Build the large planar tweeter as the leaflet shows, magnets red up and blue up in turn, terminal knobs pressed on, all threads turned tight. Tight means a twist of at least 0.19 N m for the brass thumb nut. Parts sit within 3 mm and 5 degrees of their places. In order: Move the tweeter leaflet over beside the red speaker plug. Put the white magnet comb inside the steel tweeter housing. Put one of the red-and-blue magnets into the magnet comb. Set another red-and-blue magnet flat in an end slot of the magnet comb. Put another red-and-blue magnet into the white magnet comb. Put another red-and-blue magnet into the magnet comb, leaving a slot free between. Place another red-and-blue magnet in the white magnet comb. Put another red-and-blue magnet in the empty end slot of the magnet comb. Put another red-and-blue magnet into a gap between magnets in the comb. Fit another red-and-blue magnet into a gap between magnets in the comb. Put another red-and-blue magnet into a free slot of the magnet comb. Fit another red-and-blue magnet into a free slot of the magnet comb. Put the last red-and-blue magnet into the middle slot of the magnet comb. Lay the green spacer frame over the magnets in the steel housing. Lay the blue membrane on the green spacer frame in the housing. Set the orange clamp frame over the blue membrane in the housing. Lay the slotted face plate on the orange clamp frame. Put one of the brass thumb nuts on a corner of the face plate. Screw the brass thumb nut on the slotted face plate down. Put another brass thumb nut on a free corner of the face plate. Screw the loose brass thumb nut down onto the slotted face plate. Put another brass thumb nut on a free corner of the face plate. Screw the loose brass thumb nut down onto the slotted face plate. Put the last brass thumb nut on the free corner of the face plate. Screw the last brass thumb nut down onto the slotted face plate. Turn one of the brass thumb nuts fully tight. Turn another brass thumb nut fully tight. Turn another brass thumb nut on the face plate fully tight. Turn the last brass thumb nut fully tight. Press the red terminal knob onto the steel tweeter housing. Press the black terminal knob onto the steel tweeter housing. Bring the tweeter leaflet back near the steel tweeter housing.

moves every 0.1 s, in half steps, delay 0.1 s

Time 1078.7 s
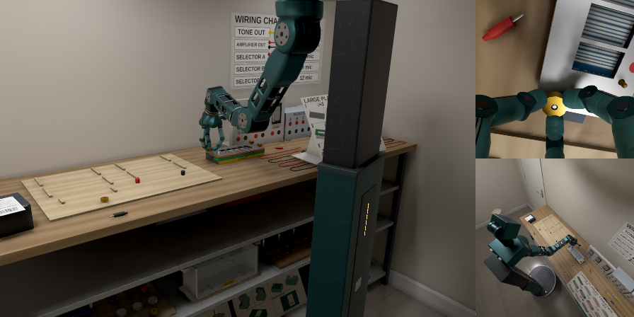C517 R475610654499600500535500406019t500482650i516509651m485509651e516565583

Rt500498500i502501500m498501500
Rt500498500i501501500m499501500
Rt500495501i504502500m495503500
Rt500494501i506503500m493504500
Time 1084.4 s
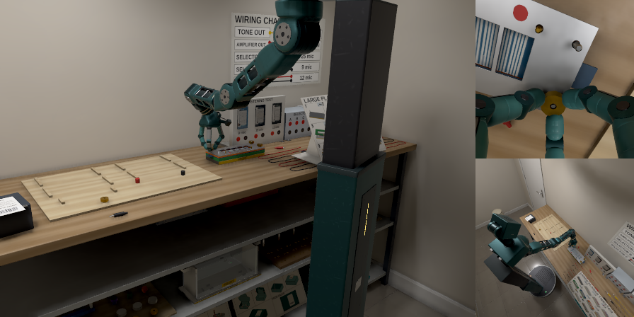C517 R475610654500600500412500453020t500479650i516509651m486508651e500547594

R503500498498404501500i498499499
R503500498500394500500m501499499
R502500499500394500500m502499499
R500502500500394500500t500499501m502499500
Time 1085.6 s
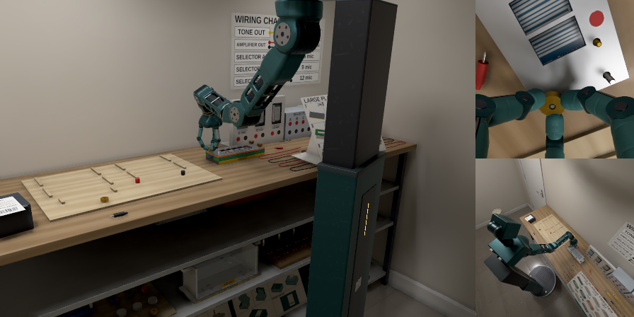C517 R475611654499600500449499414016t500481650i513508650m487507650e507558587

R502498503499606498500t500509496i489494494m511494494
R502498503499596498500t500499500i500500501m500500501
R504498502499526498500t500499500i501500500m499500500
R503500501500446500500t500499500
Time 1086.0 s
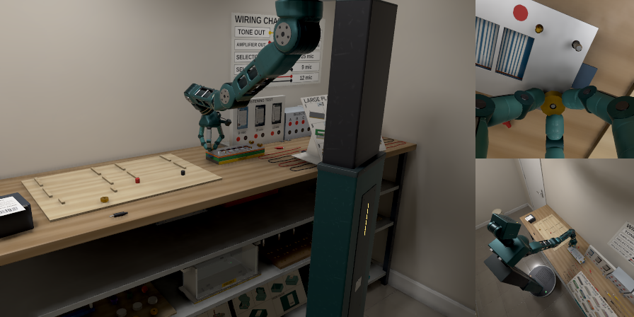C517 R475610654500600500412500453021t500479650i516509651m486508651e500547594

R503500498500406500500
R503500498500396500500
R503502501500394500500i497498499
R502502499500394500500t500499501
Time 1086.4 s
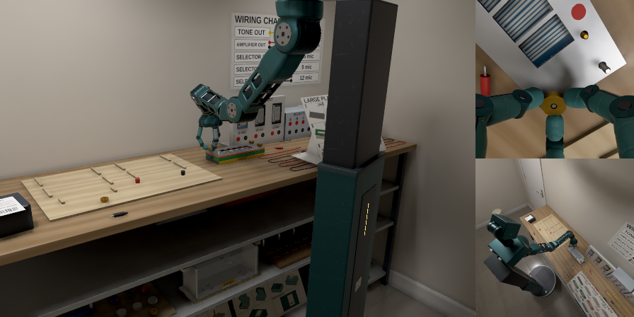C517 R475610654500600499466499406022t500479650i516509651m484509651e509560586

R502502499501394502500t500512495i483490490m517490490
R501500502501398502500t500524487i470483478m530483478
R501498504503434501500t500527484i466481472m533481473
R499498506502474503500
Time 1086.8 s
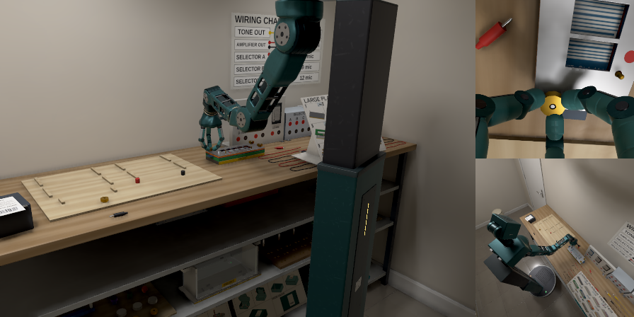C517 R475611653501600499532499405016t500481650i513508649m487507649e516565583

Ri468482474
hold
R499502503500500500500
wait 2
R499500503
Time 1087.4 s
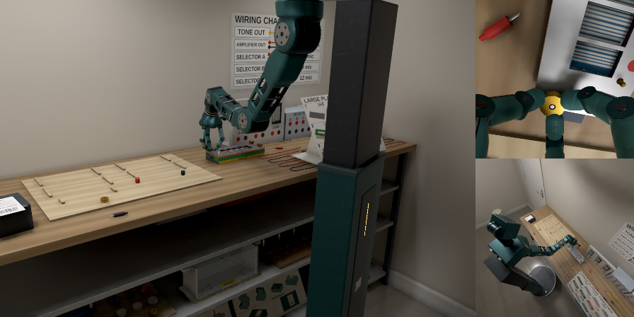C517 R475611653500600500534500406017t500480650i514508650m487507649e516565582

Rt500524486i471483477m529483477
Rt500512495i486492492m514492492
Rt500499500i499500500m501500500
Ri501500500m499500500
Rt500498500i501500500m499500500
Ri501501499m499500499
Rt500496500i502501500m498501500
Rt500497500i503502500m498501500
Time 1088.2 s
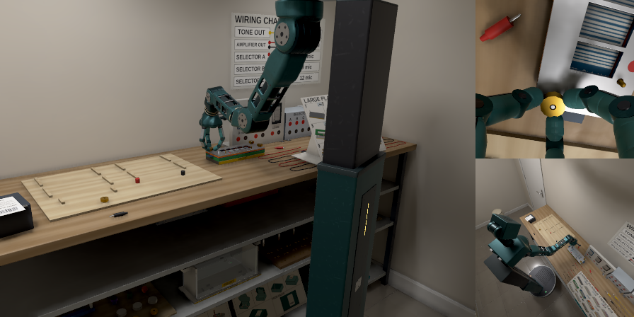C517 R475611654500600500534500406023t500478650i516509650m485509650e516565582

Rt500499500i502501500m498501500
Rt500502500
Rt500497502i503502502m496502502
Rm497502502
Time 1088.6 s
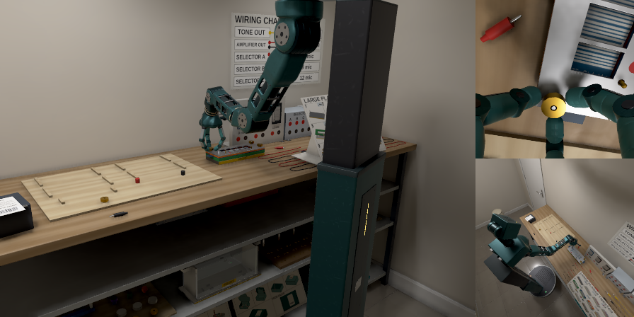C517 R475611654500600500534500406028t500476651i519511650m482510651e516565583

R498498501t500504499i493496498m507496498
R499496503t500502501i501500501m499501501
Rt500506498i493496497m507496497
Rt500513494i484491491m516491491
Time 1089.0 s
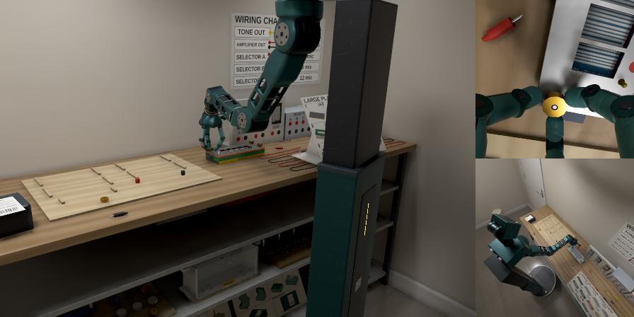C517 R475610654500600500534500406025t500477652i518510651m483510651e516565583

Rt500525487i470483479m530483479
Rt500526484i466480472m534480472
Ri467481473
R499498503500530500500
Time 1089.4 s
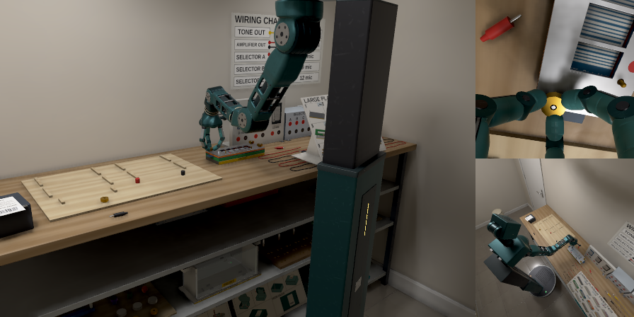C517 R475611654500600499534499406016t500482649i514508649m486508649e516565583

R499498503500574500500i468482474m532481473
R498498501500598500500
R498498501502604499500
R499498503501604497500
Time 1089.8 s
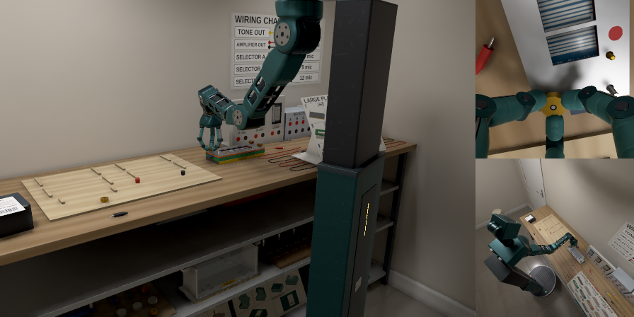C517 R475611654499600499470499404016t500482649i514508649m486508649e510561585

R499498503499604498500t500523487i471483478m530483477
R499498503500606500500t500511495i485492492m515491492
R501498502500602500500t500499500i499500500m501500500
R501498502499542498500i500500499m499500500
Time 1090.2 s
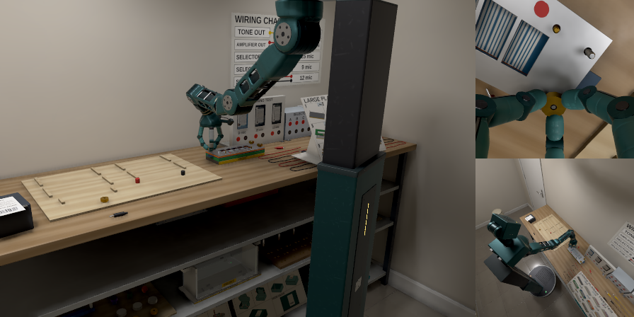C517 R475611654499600500416499445018t500481650i515508650m486508650e503552591

R501500502499458498500i500500499
R502500499500408500500i498499499
R502500496500396500500
R502502499500394500500m501499499
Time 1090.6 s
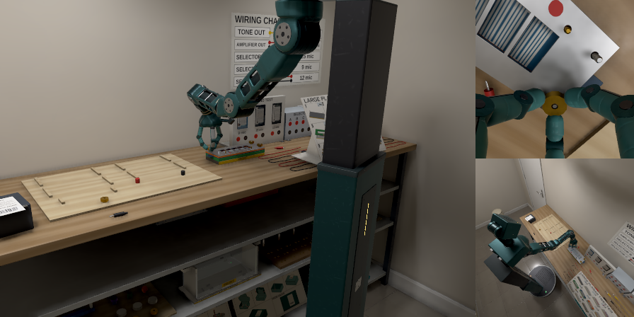C517 R475610654500600500438500422022t500480650i517510650m484509650e504554590

R500502500500394500500t500496502i502501501m499501501
R500502500501396502500t500508497i487492494m514492493
R500502500499398503500t500521490i473484482m528484481
R501500502501458502500t500527484i465480472m534481472
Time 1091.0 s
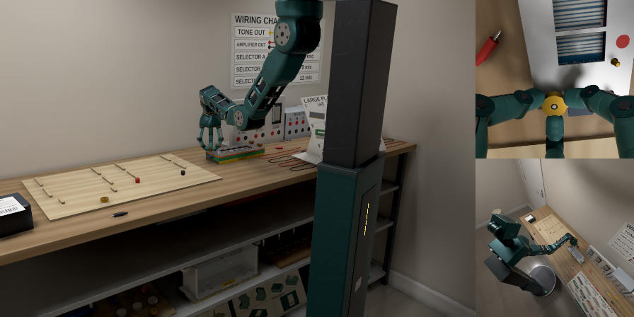C517 R475611654501600499521499402018t500481650i515509650m486508650e514564583

R501500502501542502500
R499500503499592503500t500526484i468482474
R499500503498604501500m531482473
R499498503500606500500m531482474
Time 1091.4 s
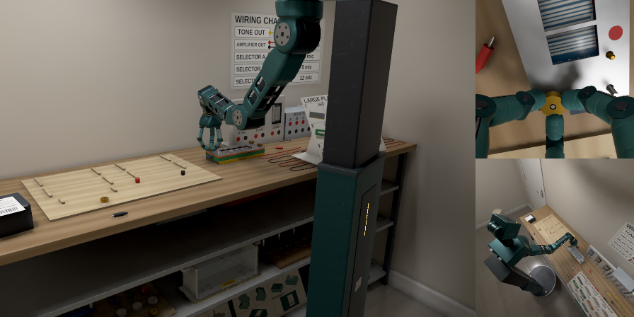C517 R475611654499600499471499404016t500481650i514508650m487507649e510561585

R501498504500606500500t500524486i471483477m529483477
R502498503499606498500t500511495i486492492m514492492
R501498502499602498500t500499500i499500500m501500500
R503498501499542498500t500499500i501500500m499500500
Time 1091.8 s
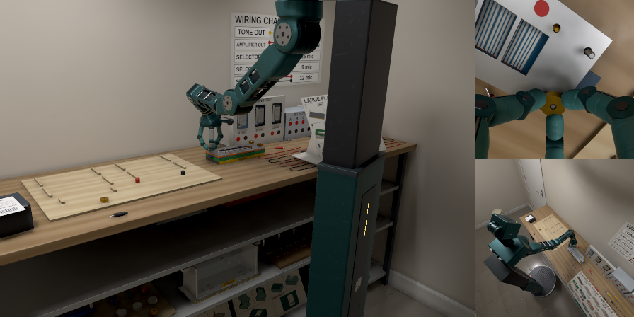C517 R475611654499600500412499452018t500480650i515509650m486508650e501547594

R503500501499460498500t500499500
R502500499500410500500
R503500498500396500500
R502500499500394500500
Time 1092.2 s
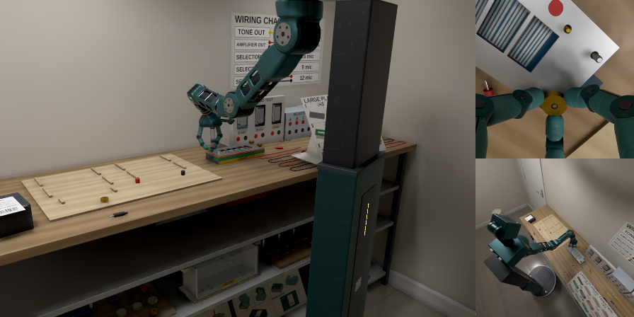C517 R475610654500600499446499416022t500479650i517510651m484509651e506557588

R502502499500396500500t500497502i503502502m497502502
R503502501501396502500t500501502
R501502502501398502500
R501500502501458502500t500504500
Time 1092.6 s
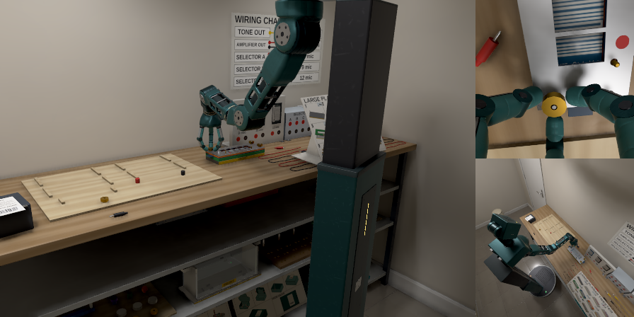C517 R475611654501600500520499402026t500479652i519511652m482511652e515564583

R500500500501542502500t500502499i496498499m504498499
R496500498498590501500t500514493i480488489m520488489
R497500499500602500500t500524486i469482478m532482478
R498500501500604500500t500531480i465480470m536479469
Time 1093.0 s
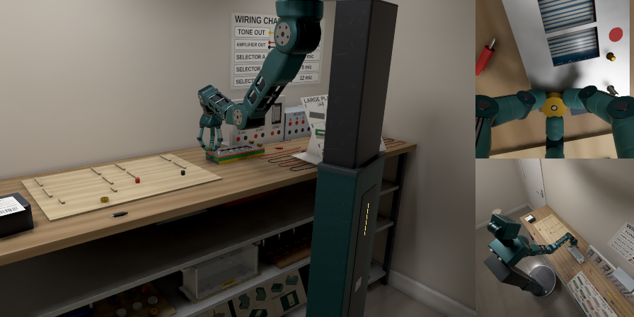C517 R475611654500600499471499404018t500482651i514508651m485509651e510561585

R497498499500606500500t500527484i469482475m532481474
R497498499500606500500t500512494i485491491m516491491
R497498502499602498500t500499500i501500500m500500501
R498496501499542498500t500498500i501501500m499500500
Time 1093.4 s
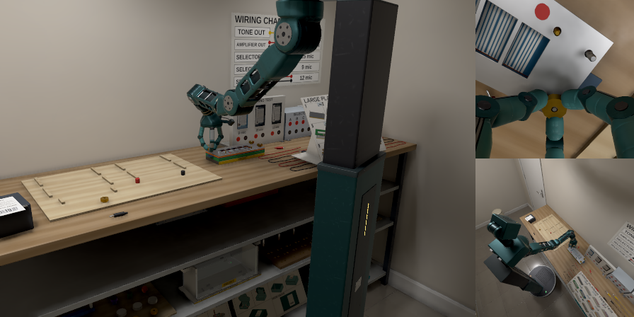C517 R475611654499600500412499453019t500482651i515509651m485509652e501547594

R498498501499458498500t500498500i501501500m498501500
R499500498500408500500t500498500i501501500m498501499
R501500497500396500500
R502500499500396500500t500499500
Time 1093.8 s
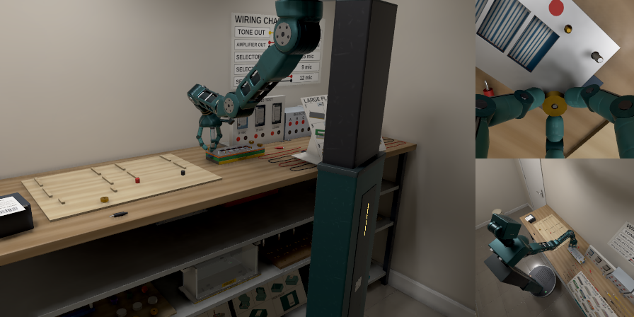C517 R475611654500600499446499416024t500479651i517510651m482510651e506557587

R502500499500396500500t500498501i502501501m499501501
R503502501501396502500t500502501i498499501m502499501
R501502502501398502500m502499501
R501500502501458502500t500504501i497498501m503498501
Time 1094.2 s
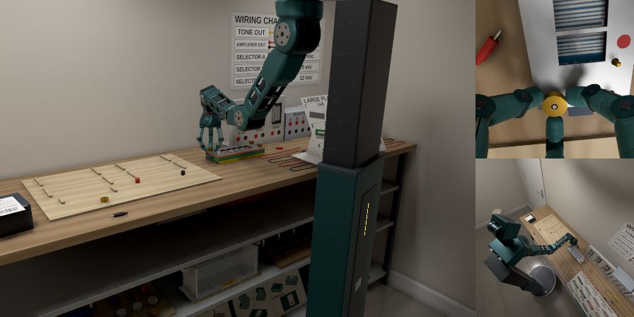C517 R475611654500600499521499402023t500480652i517510652m483510652e515564583

R502500499500542500500t500507497i490494495m510494495
R499500498500590500500t500518490i476486484m524486484
R498500501500604500500t500523486i472484479m529483478
R498498501499606498500t500522487i474485482m526485481
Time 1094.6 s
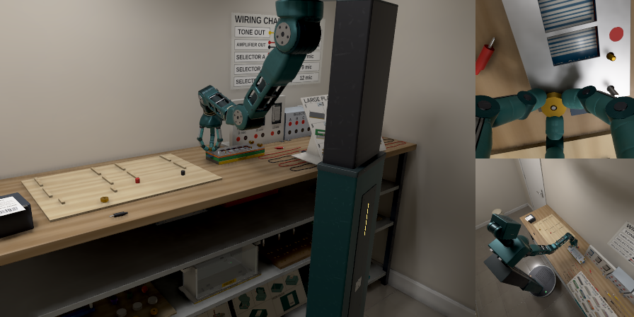C517 R475611654499600499471499404017t500482651i514508651m486508651e510561585

R499498503499606498500t500520489i476486484m524486484
R499498503499604498500t500510496i489493494m511493494
R501496502499602498500t500499500i500500501m500500501
R501496502501542497500t500499500i501500500m499501500
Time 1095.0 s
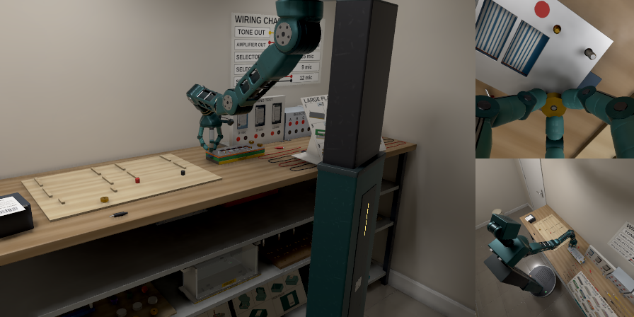C517 R475611654499600500412499453019t500481652i515509652m485509652e501547594

R500498500499460498500t500498499i501501499m499501499
R502500499500410500500t500498500i501500499m499501499
R503500498500396500500t500498500i501500499m498501500
R502500499500394500500m498501500
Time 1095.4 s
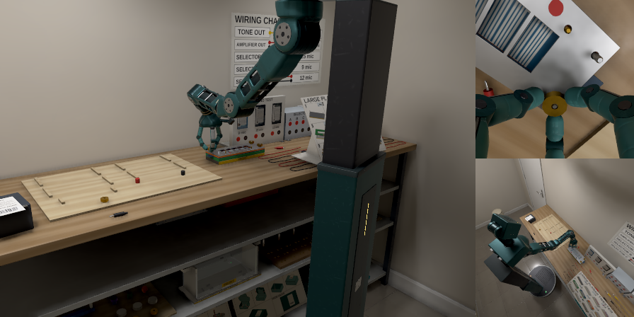C517 R475610654500600500446499416024t500479652i517510651m483510651e506557588

R500502500500396500500t500499501i501501501m498501501
R501502502501396502500t500503501i498499501m502499501
R502500499501398502500m502499501
R503498501501428502500t500503500i498499500m501499500
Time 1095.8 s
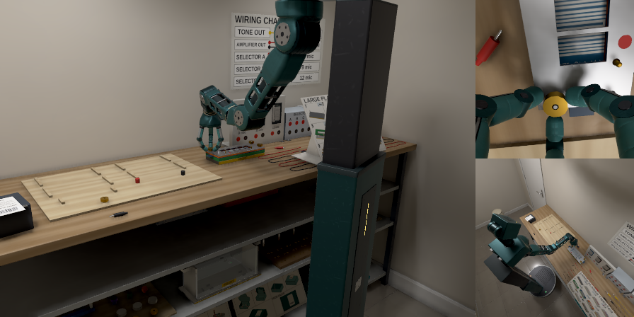C517 R475611654500600500521500402023t500480653i517510652m483510652e515565583

R501500502501470502500t500510496i488493494m511493494
Rt500518491i477487486m522487486
R500500500500500500500i479488487m521488487
Rt500513493i481489489m518490490
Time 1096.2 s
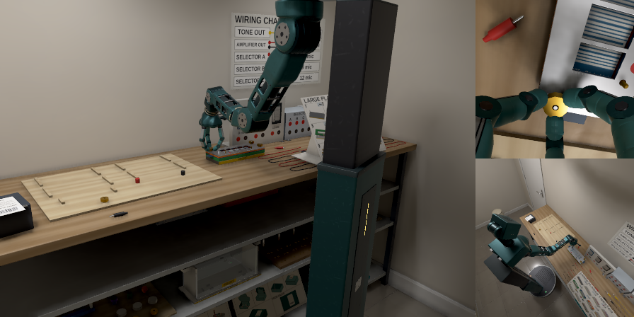C517 R475611654499600500534500406018t500484651i516509652m485509651e516565583

R502500499500530500500
R502500499497574499500t500512494
R501500497497598499500
R501500497499604498500t500514492i480488487m519489488
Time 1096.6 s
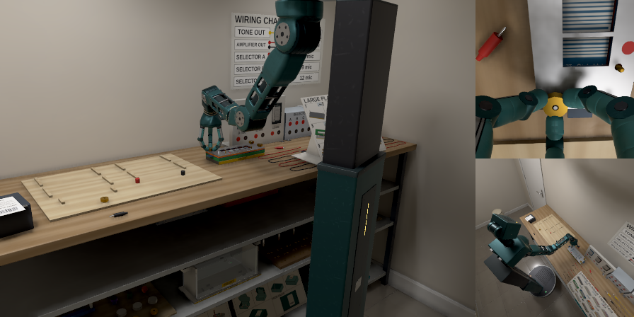C517 R475611654499600499490499401018t500483651i515509652m485509651e512563584

R501500497501604497500t500517491i477487485m522488486
R499500498501604497500t500516491
R499498498499604498500t500507497i489494495m510494495
R499498498500602500500t500499500i500500501m499500500
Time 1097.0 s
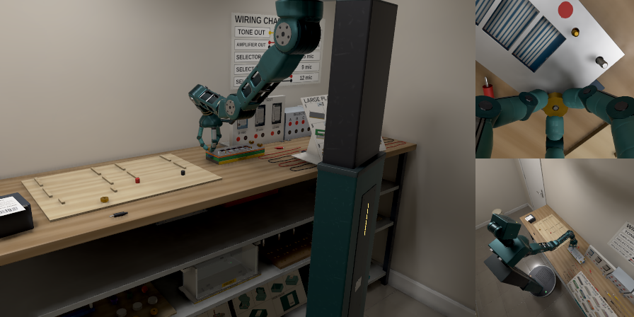C517 R475611654499600500422499437018t500483651i515509652m485509651e503551591

R499498498500542500500t500499500i501501500
R499500498500458500500t500499500i501501500m499501500
R499500498500410500500t500498500i501501499m498501500
R501500497500396500500t500497500i502501500m497502500
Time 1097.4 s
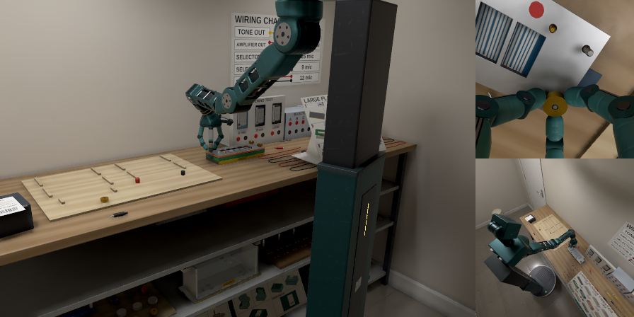C517 R475611654499600499430499428023t500480652i518510652m483510652e504554590

R502500499500396500500i502501500m498501500
R501500502500396500500t500498501i500500501m499500501
R501500502501396502500i496498501m503499501
R501500502501398502500i496498500
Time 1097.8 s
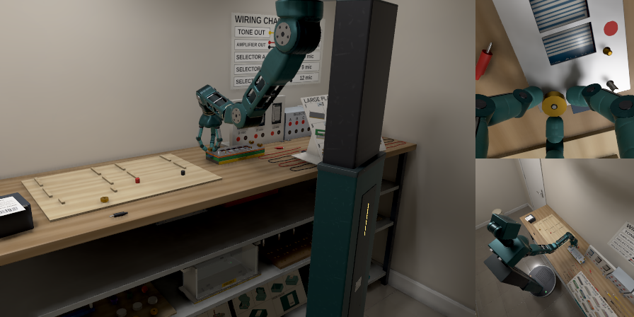C517 R475611654500600499502499400027t500477653i518511653m482511652e513563583

R503500501503458501500t500502499i497499498m502499499
R502500499501542502500t500512495i487492492m512493493
R499502498500590500500t500522489i475485483m525486483
R497500502500604500500t500529482i465480471m534480471
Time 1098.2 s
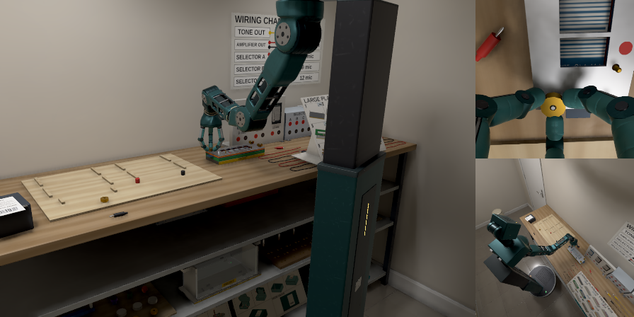C517 R475611654499600499491499400018t500482651i514508651m485509651e512563583

R497498502500606500500t500528482i465480470m535480470
R497498502499606498500t500525485i468482475m531482475
R498498504499606498500t500512494i484491491m516491491
R498498504501604497500t500499500i501500500m500500501
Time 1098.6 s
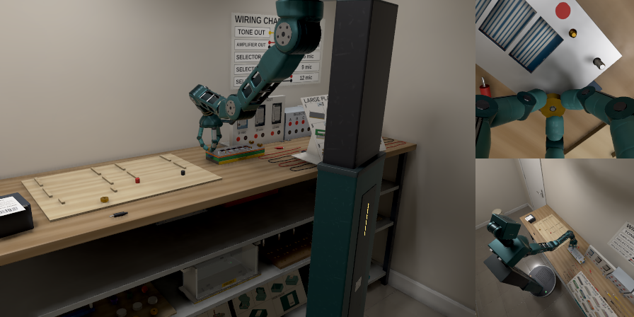C517 R475611654499600499423498436017t500482650i514508651m485508651e503552591

R499496503501544497500t500499500m499501500
R501498502502460499500t500499500i501501500m498501500
R501500502500410500500t500499499
R502500499500398500500
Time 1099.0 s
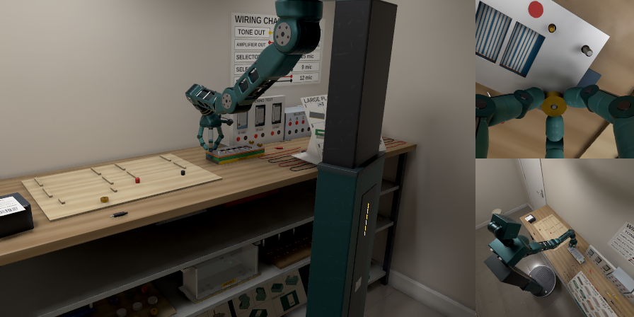C517 R475611654499600499431499428023t500479651i517510652m484509651e504554590

R502498499502396499500
R503500501502396499500t500496502i502501500m498501501
R503502501500396500500t500500502i502501501m502499501
R501502502501398502500t500501502m502499501
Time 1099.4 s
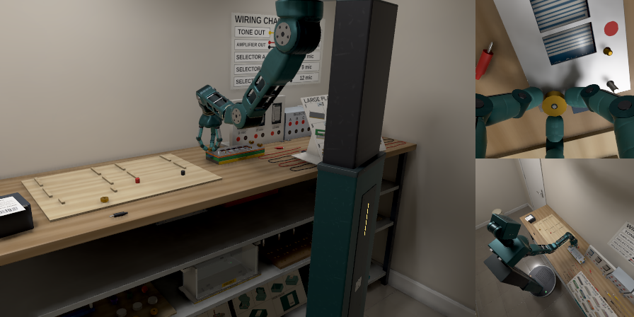C517 R475611654500600499502499400026t500477652i518510652m483510652e513563583

R501500502501460502500t500503501
R502500499500544500500t500504500m499500500
R501500497499590498500t500508496i489494495m511494494
R500500500500602500500t500519489i474485484m526485483
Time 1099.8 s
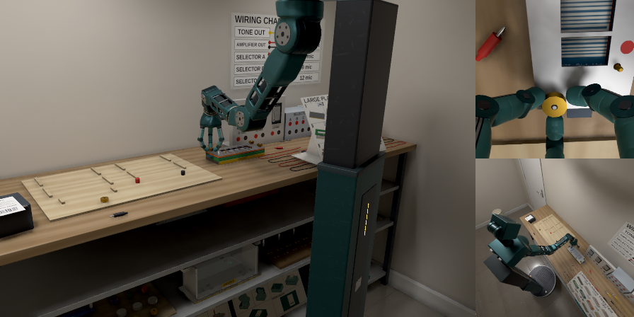C517 R475611654499600500490500401021t500480652i517510652m485509652e512563584

R500500500500604500500t500529481i465480472m535480471
R500498500499606498500t500526484i469482476m531482475
R502498499499606498500t500511495i485491492m515491492
R502498499499602498500t500498501i500500501m499501501
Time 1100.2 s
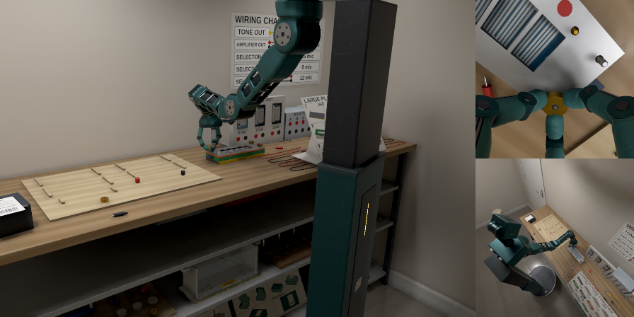C517 R475611654499600500422499437017t500482651i516509651m487508651e503551591

R501498497500542500500t500498501i501501500m498501500
R501500497500458500500t500498500i502501500m498501500
R501500497500408500500t500498499i502501499m498501499
R502500499500396500500t500498500
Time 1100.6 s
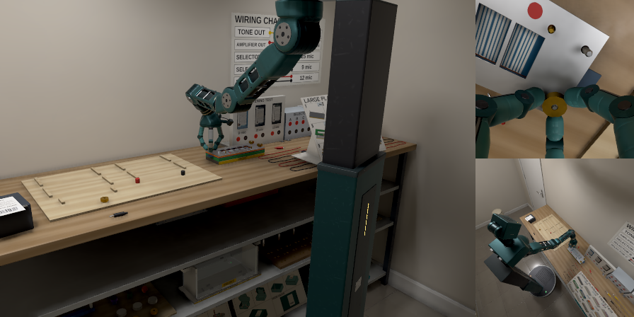C517 R475611654499600499430499429024t500479651i518510651m483510652e504554590

R500500500503394501500t500499500
R500500500503394501500t500498501i502501501m498501501
R501500502501396502500t500503501i498499501m501499501
R501500502501400502500t500503501i498499501
